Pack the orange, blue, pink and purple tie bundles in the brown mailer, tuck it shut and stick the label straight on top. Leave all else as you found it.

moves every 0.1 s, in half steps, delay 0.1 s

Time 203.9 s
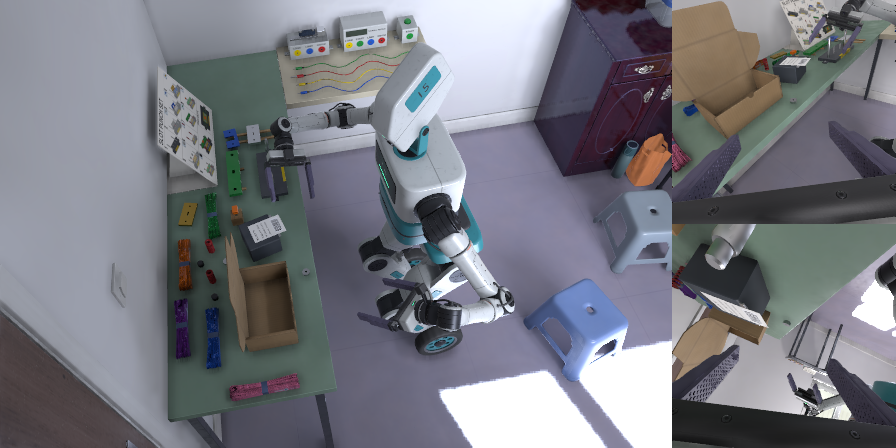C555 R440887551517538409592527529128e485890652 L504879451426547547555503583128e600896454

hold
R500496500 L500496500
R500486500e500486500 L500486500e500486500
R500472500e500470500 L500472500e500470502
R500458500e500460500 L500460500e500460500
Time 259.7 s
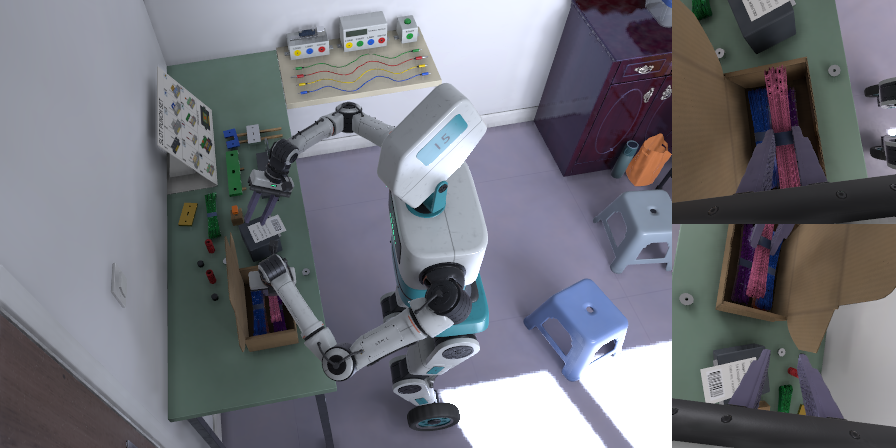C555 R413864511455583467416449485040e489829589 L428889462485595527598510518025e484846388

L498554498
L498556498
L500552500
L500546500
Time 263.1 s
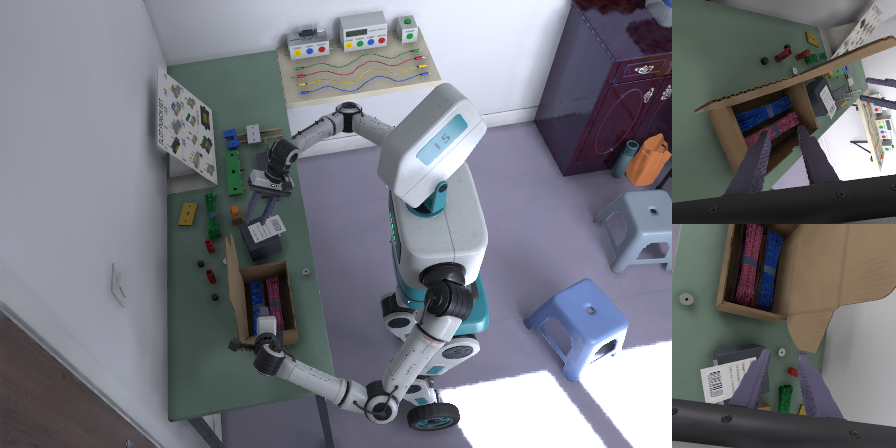C555 R413864511455583467416449485040e489829589 L425873433479562576502423564040e508858366

L489472466533470457500e504504501
L487472466536472455500
L484470471536476453500
L482468475534478453500
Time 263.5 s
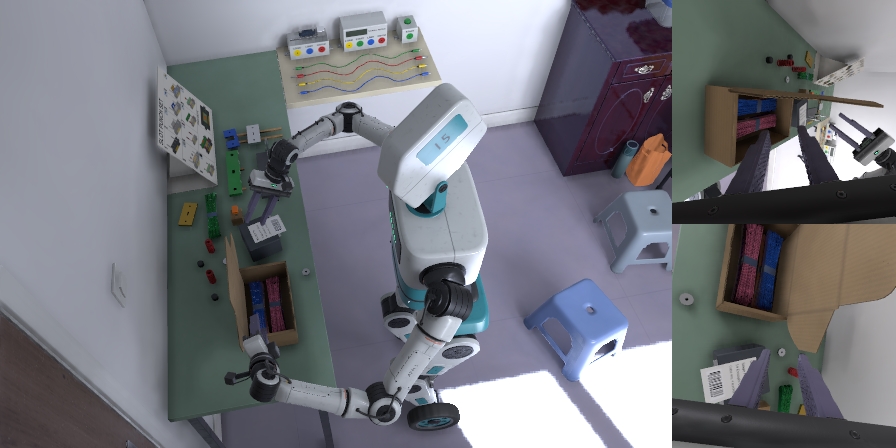C555 R413864511455583467416449485040e489829589 L423866424479545587458416533040e508858366

L481466481532480451500
L482466489534482451500
L480466497535484449500
L478466500535486449500
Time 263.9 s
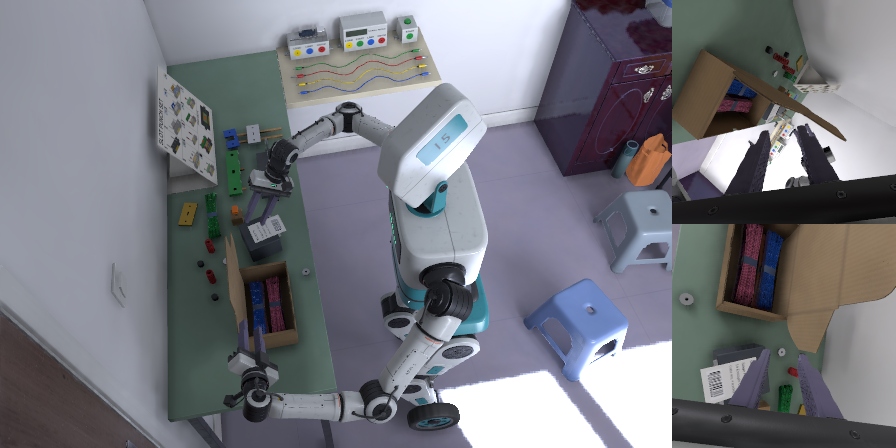C555 R413864511455583467416449485040e489829589 L419859420480528594426433504040e504856367

L476466508533490449500
L475466514533492449500
L475466518533494449500
L476470522530498450500e473494530
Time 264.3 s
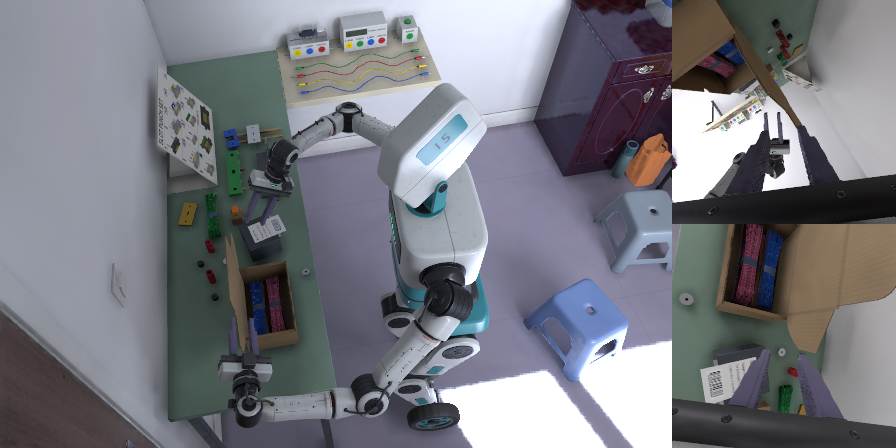C555 R413864511455583467416449485040e489829589 L414852422481513597408464487040e500854370

L481476519524500461500
L488484514516500474500
L493490505508500487500
hold
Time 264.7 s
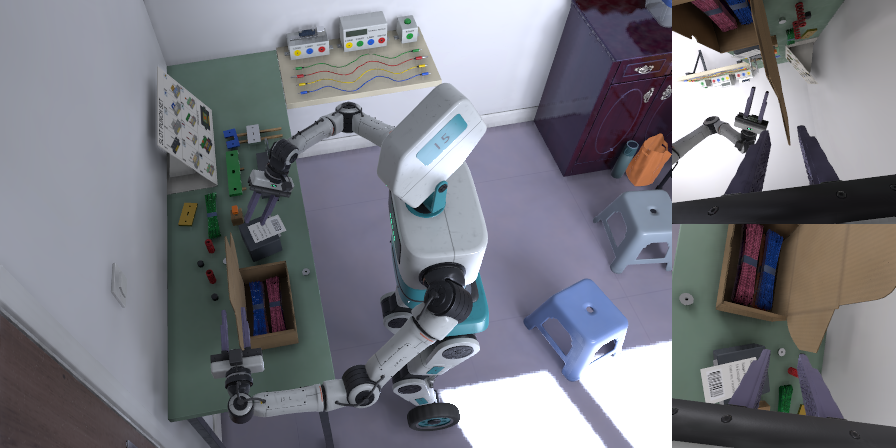C555 R413864511455583467416449485040e489829589 L410846426482500598402497482040e495853375

hold
hold
L495502530
L489502557498498500500
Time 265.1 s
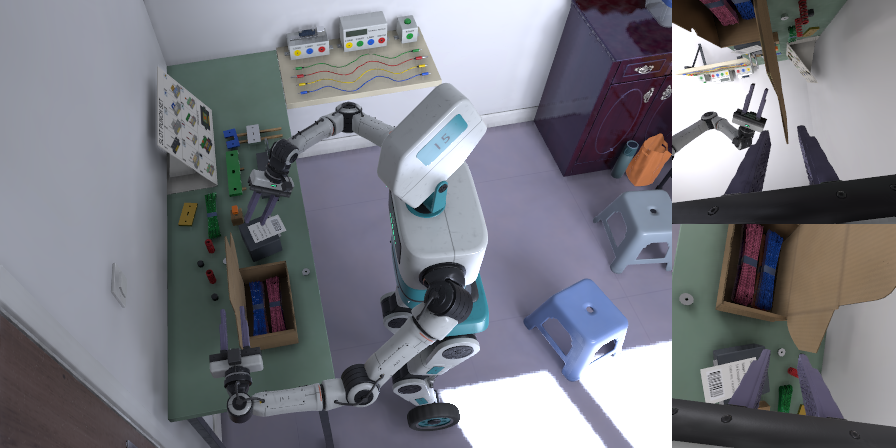C555 R413864511455583467416449485040e489829589 L409846426482500598402497482040e495853375

L487500567
L489500557500500500500
L493500533
hold
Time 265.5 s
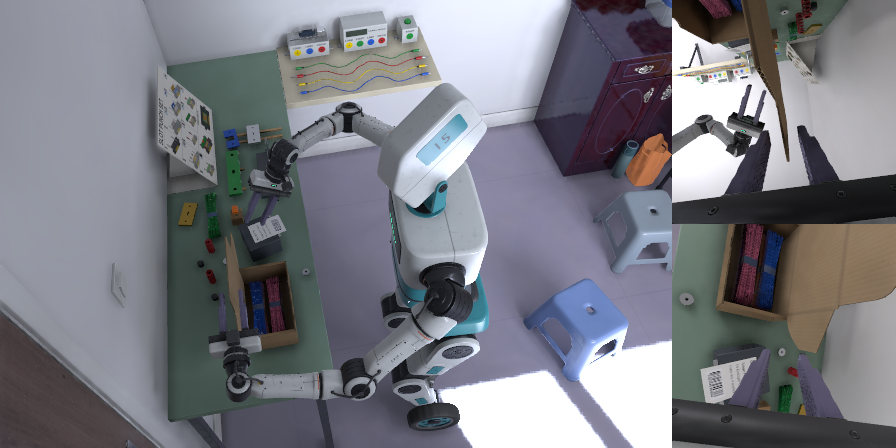C555 R413864511455583467416449485040e489829589 L407846440482500598402498482040e494855380

hold
hold
L500500500500500500460
hold
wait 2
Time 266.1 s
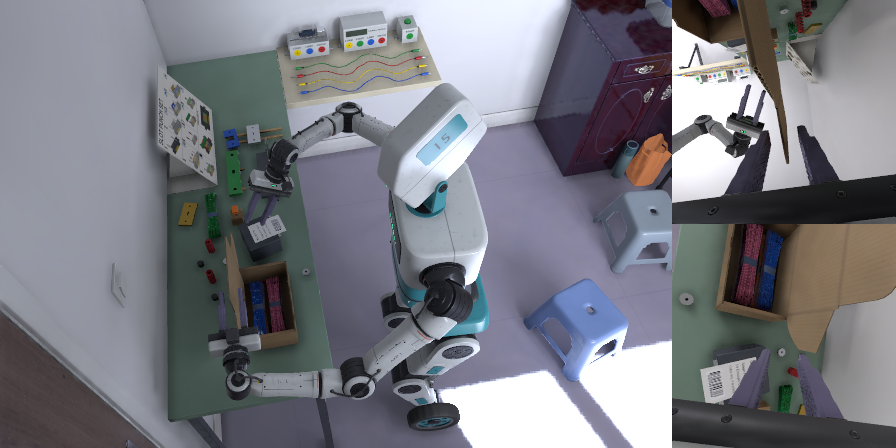C555 R413864511455583467416449485040e489829589 L407846440482500598402497482037e493855381

hold
hold
L502500500500500502500
L512502502497500518500
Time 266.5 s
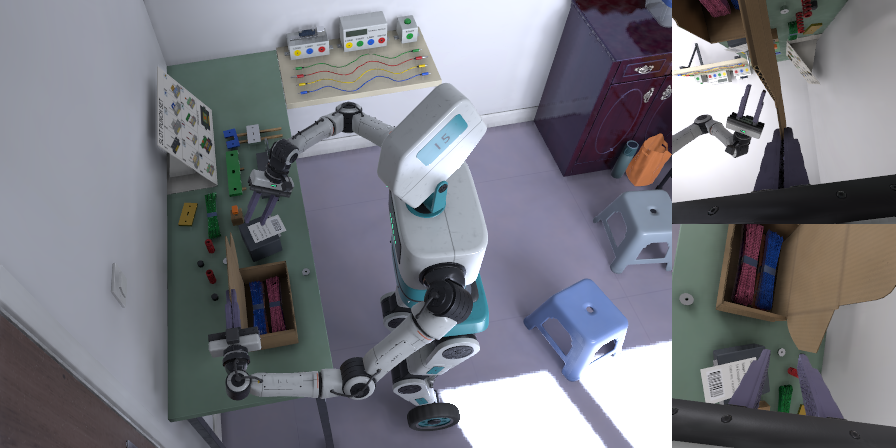C555 R413864511455583467416449485040e489829589 L407846440482500598402497482002e493855381

L524504504493500533500
L532506505491500545500
L536510506489500553500e530532501
L534512505489500555500
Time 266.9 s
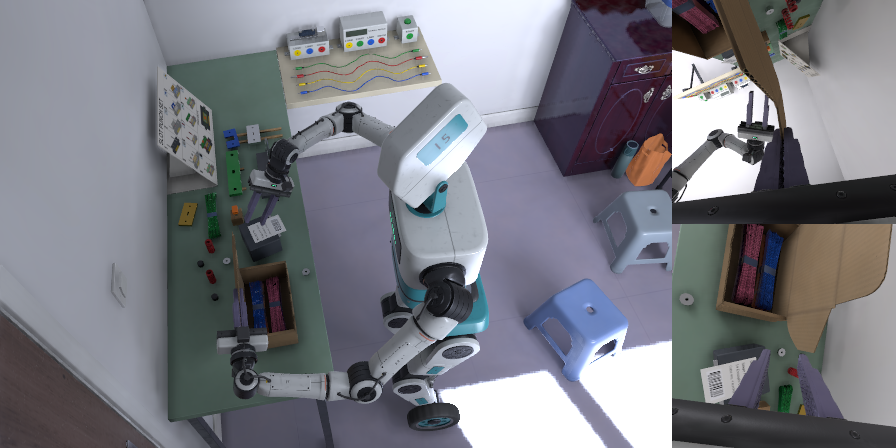C555 R413863511455583467416449485040e489829589 L413847441482500598408466483002e499861380

L532514505489500555500
L530518505489500557500
L526520504489500557500
L523522506489500555500
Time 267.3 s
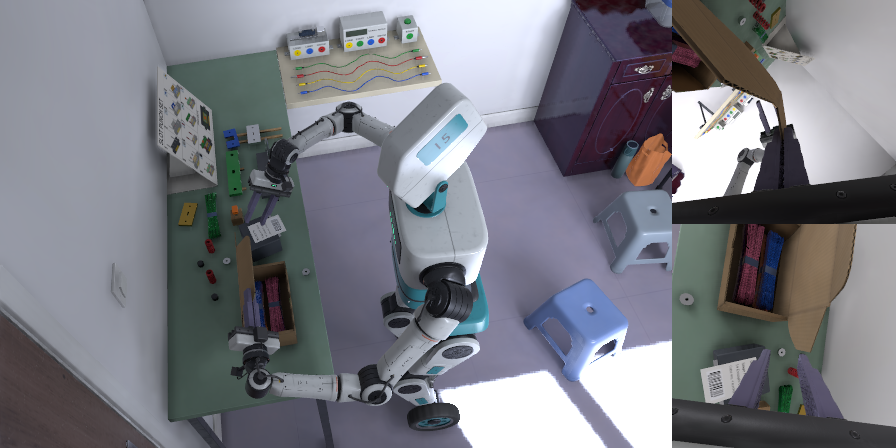C555 R413864511455583467416449485040e489829589 L419849442482500598426434486002e504865380

L522522504489500555500
L520524503489500555500
L520526503489500555500e518520515
L515528505489502555500
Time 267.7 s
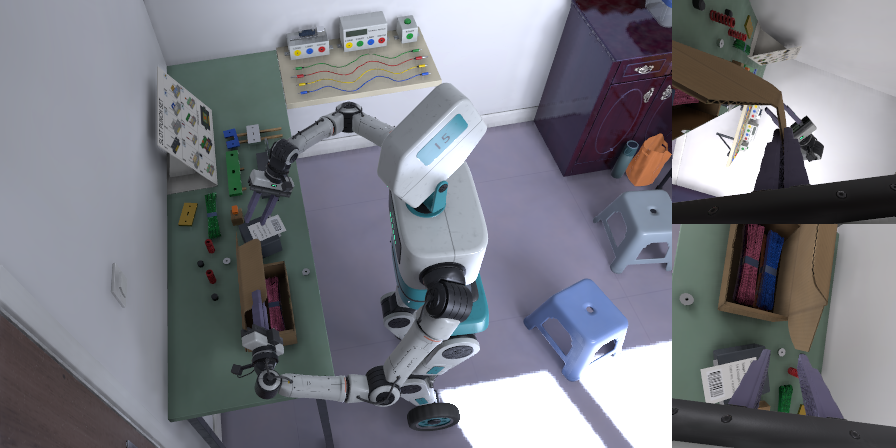C555 R413864511455583467416449485040e489829589 L424854443481500598459409492002e509870381

L513528504489502555500
L512530502489500555500
L508530501489500555500
L504528501489500555500
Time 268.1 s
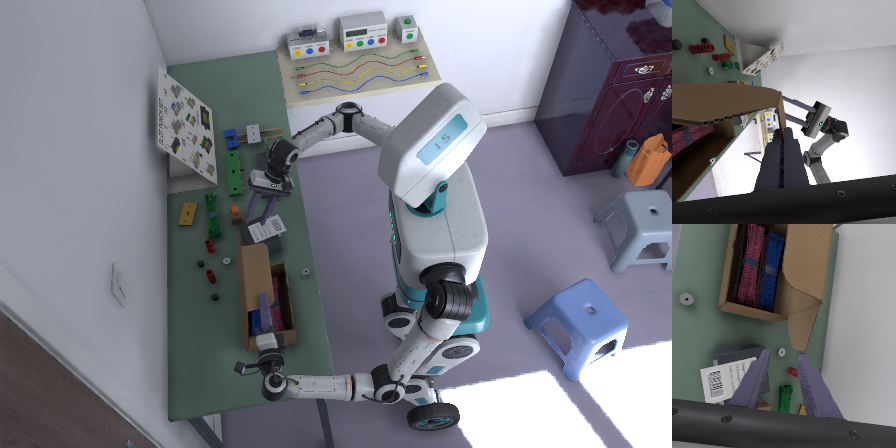C555 R413864511455583467416449485040e489829589 L427860444481500598505400501002e513874384

L502528500489500555500
L500528500489500553500
L496528499489500553500
L494526499489500555500
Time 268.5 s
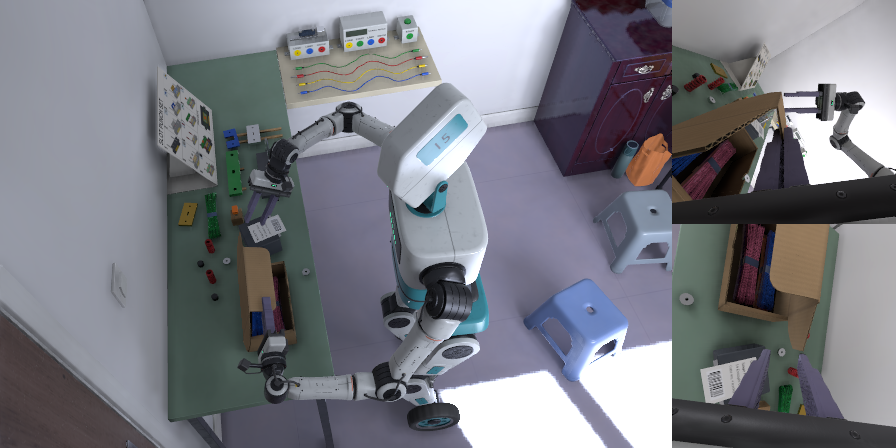C555 R413864511455583467416449485040e489829589 L427865444481500598540409508002e514875385

L492526499489500553500e492502515
L490524498489500553500e488500514
L490524498489500553500e490498511
L498526500490500551500e499502508
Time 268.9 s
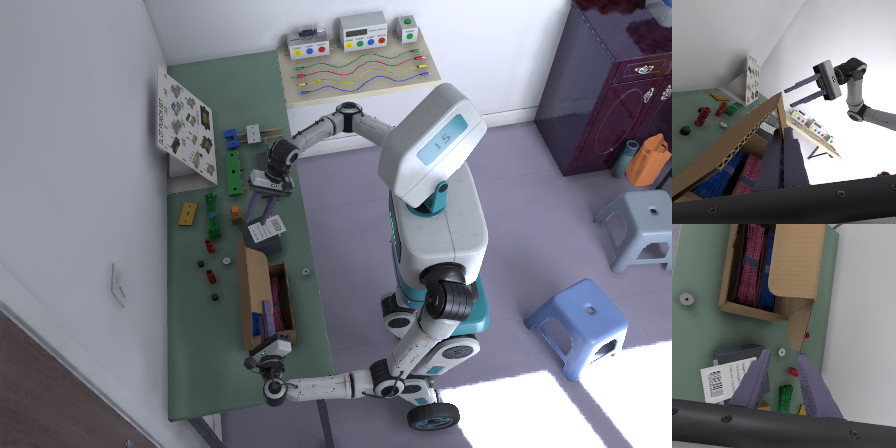C555 R413864511455583467416449485040e489829589 L426870443482500598574434514002e513875388

L512530502491500545500
L537536508494500523500
L559542512498500498500
L569548513504500478500
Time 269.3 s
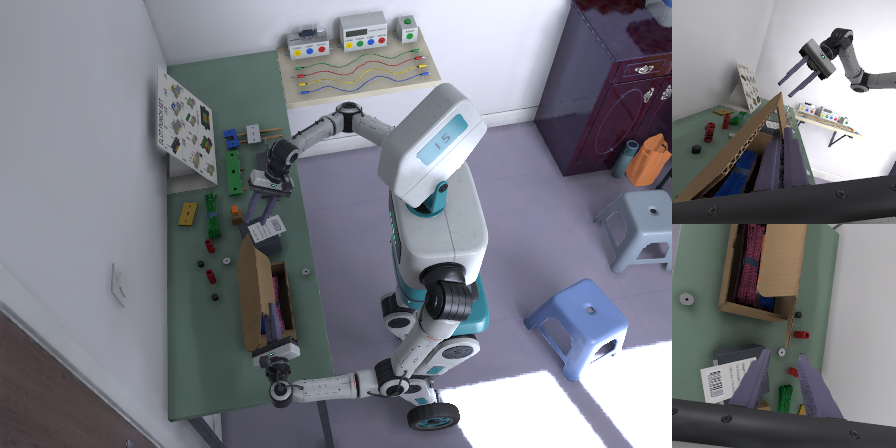C555 R413864511455583467416449485040e489829589 L433877445481500598587454517002e520879389

L567546513506500464500
L551526508508500453500
L532500505509502447500e529508497
L506472501509502445500e501498494
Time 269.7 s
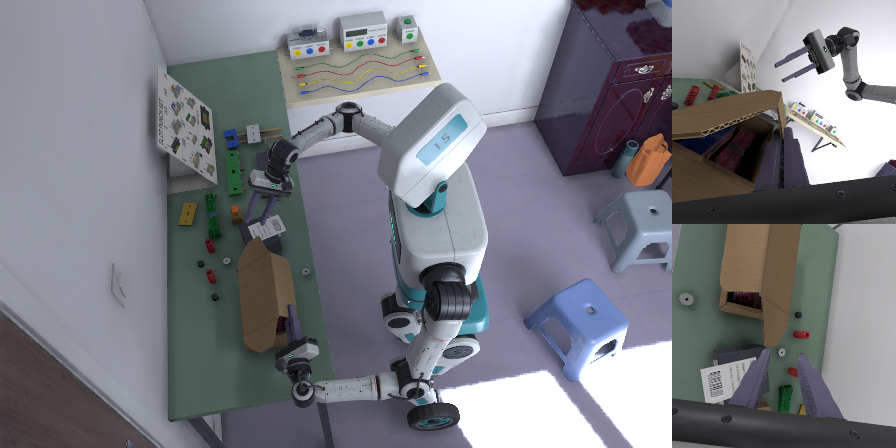C555 R413864511455583467416449485040e489829589 L443883447481500598572432514002e530882389

L488452498509502447500
L478450496508502453500
L482458497506500462500
L490476498504500478500
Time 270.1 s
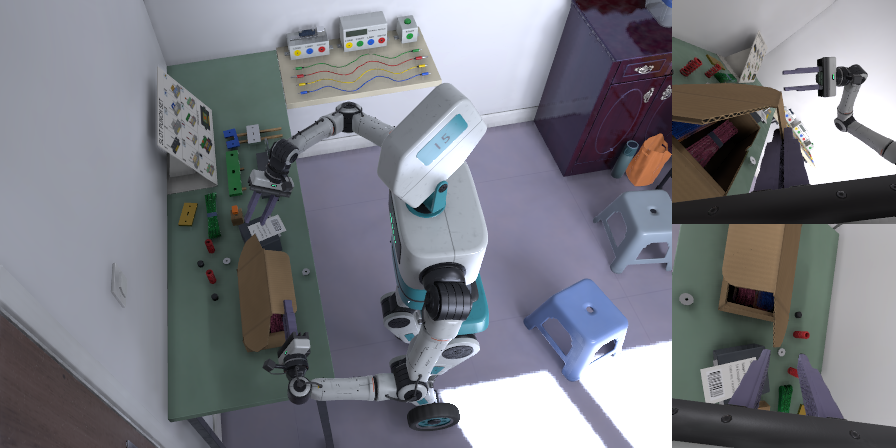C555 R413864511455583467416449485040e489829589 L441873446482500598541409508002e529881387

L496490499
hold
hold
R500500500500500500486 L502500500500502500524
hold
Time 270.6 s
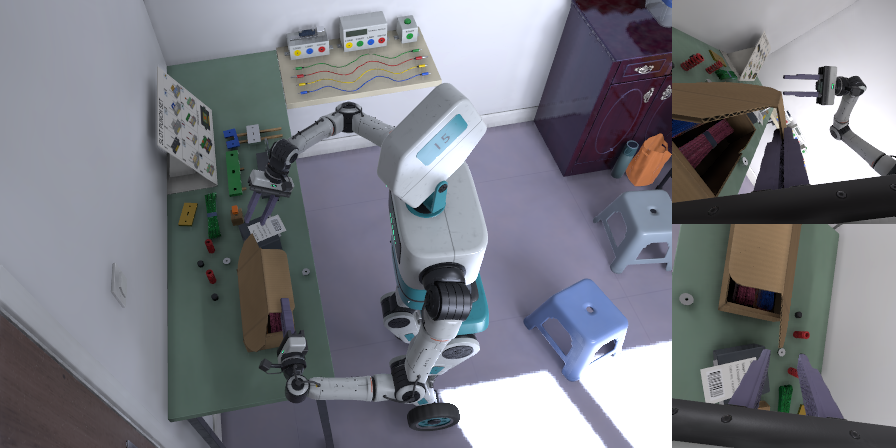C555 R413864511455583467416449485040e489829589 L440871446481500598535407507002e527880386

hold
hold
hold
hold
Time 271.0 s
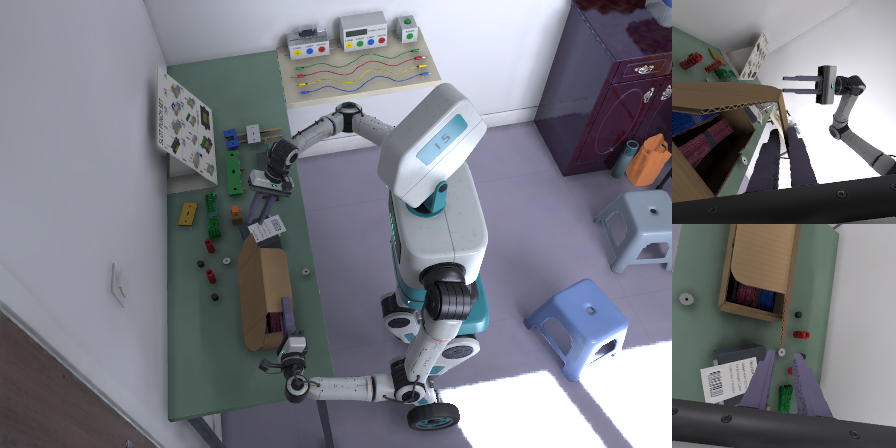C555 R413864511455583467416449485026e489829589 L440871446482500598535407506027e527880386

L499502496
R502502500500502500500 L504502476
R502504498498504500500 L508500451498498502500
R502502498 L509496433488496510500
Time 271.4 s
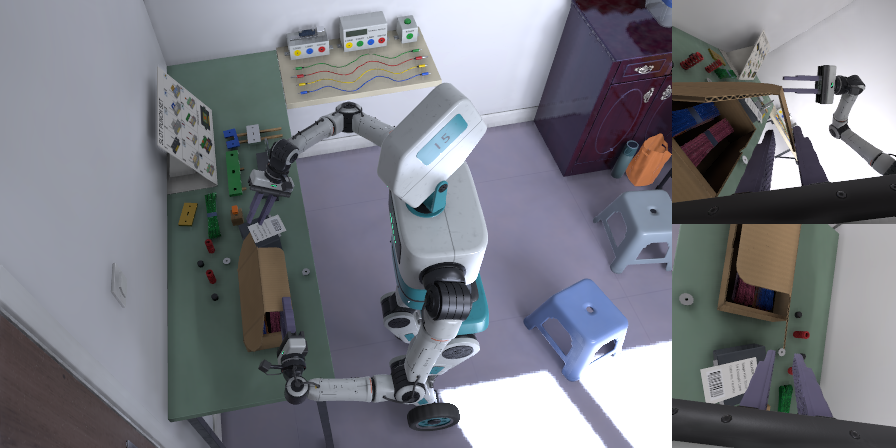C555 R413864511455583467415449485026e489829589 L441871444482500598535407506026e527880385

L508490428478492521500e519490460
L500486449468488533500
L494484477459488540500
L492482489455490541500
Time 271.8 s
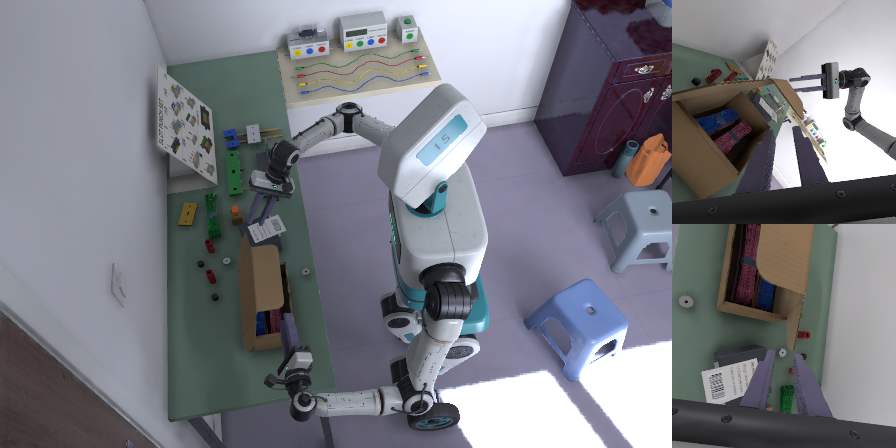C555 R414864511455583467415449487026e490829589 L442869430473515595551418527026e532877375

L491482491453494539500
L490484488451496539500
L490484486450498536500e492480472
L492484487448502534500
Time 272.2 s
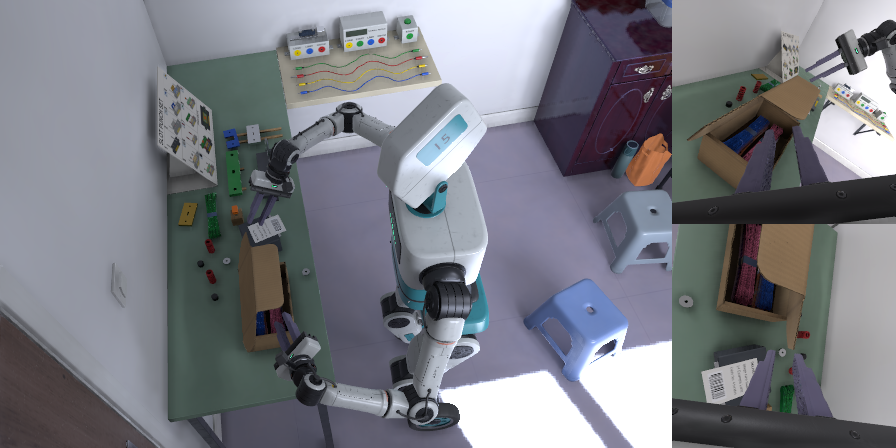C555 R414864511455583467415449487026e489829589 L440865427461539583569453555026e532873368

L490486484448504532500
L489490480447508530500
L489494480445510528500
L490498476445512526500
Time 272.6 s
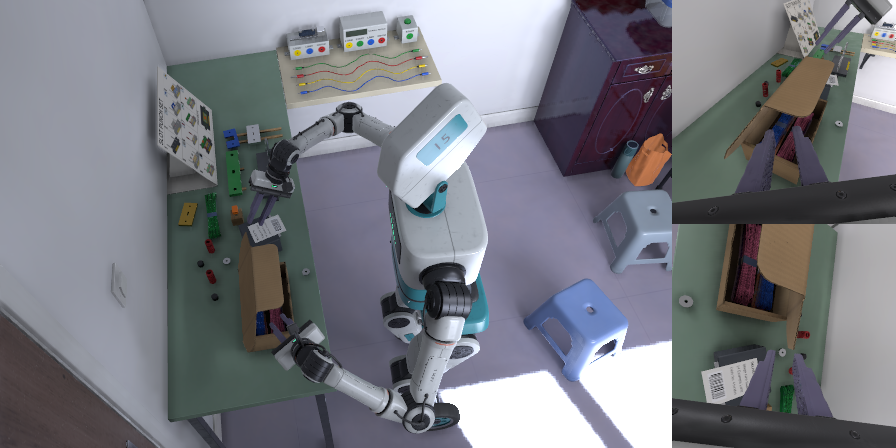C555 R414864511455583467415449487026e489829589 L437863424452559565578495562026e527865361

L488504474444512521500e469466479
L485508469442514519500e464466484
L485508467443518515500e462462486
L487506468443518511500e459462489
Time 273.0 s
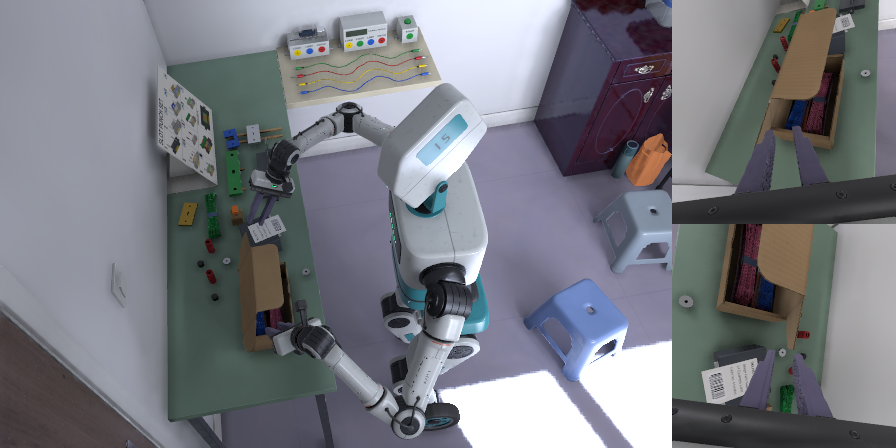C555 R414864511455583467415449487026e489829589 L435863418447573543581529550026e522860357

L487502468444518509500e456464495
L488500474455516505500
L491498480469512503500
L495500491484506501500
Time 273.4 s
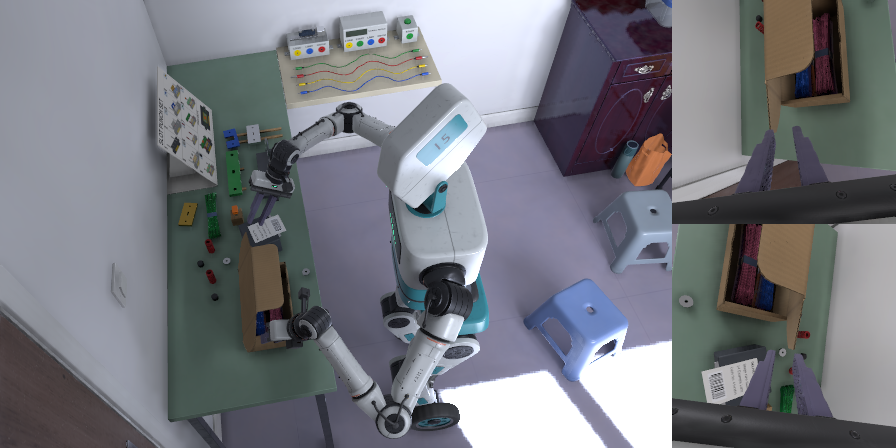C555 R414864511455583467415449487026e489829589 L432864411446582517584551520026e512851356

L500500498
hold
hold
R483510493503498494500 L480508499501504492500
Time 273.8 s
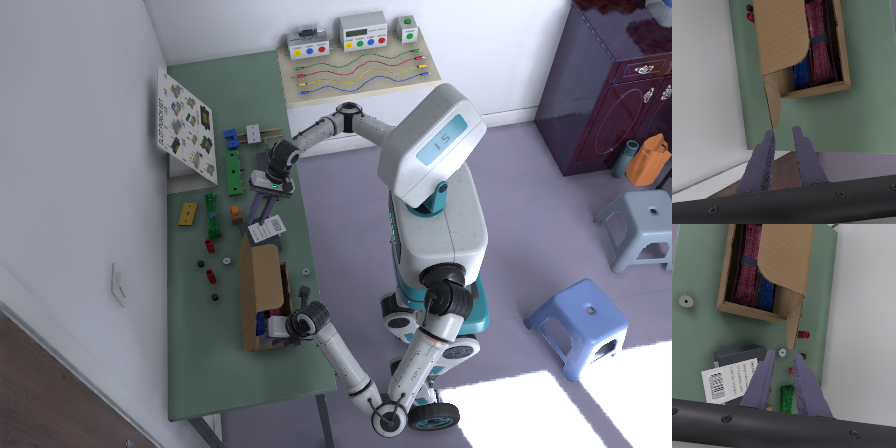C555 R414864511455583467415449487026e489829589 L432864410446583514584552517026e511850356

R466520484504498487500 L458518497503506484500
R461532477504498487500 L451530500503506484500
R467538478504498490500 L459538505502504490500
R476538484 L468538507501502496500
